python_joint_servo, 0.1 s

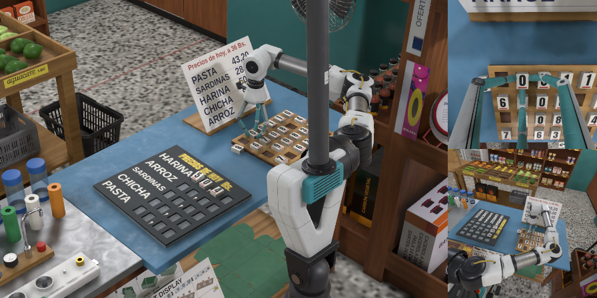R joints 88 59 -76 80 -96 95 -43, 607 -366 29, 0 0 -100, -46 -89 0, 29, tips 0 -21 199, 18 11 200, -18 10 200. Torso joints 253. Base. Camera -830 1106 1383, 60 -56 -57, -67 -74 1
arm.servo_j([1.544, 1.024, -1.327, 1.390, -1.676, 1.666, -0.742])
arm.gripper.move(0.029)
arm.move_thumb(0.000, -0.021, 0.199)
arm.move_index(0.018, 0.011, 0.200)
arm.move_middle(-0.018, 0.010, 0.200)
torso.move(0.253)
base.move(0.000, 0.000, 0.000)

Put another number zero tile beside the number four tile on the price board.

arm.servo_j([1.549, 1.024, -1.326, 1.389, -1.674, 1.671, -0.743])
arm.gripper.move(0.014)
arm.move_thumb(0.000, -0.013, 0.197)
arm.move_index(0.007, 0.002, 0.196)
arm.move_middle(-0.010, 0.006, 0.198)
